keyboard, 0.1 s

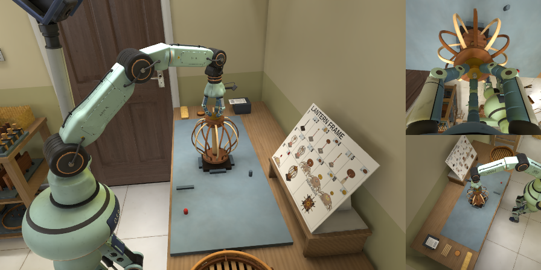R 30 550 1100, -2 100 -1, -35 -2 -94, 24, tips 0 -17 146, 17 12 146, -19 11 146. Base. Camera 851, -2 52 86, 100 5 0

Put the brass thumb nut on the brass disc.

> e3 x15
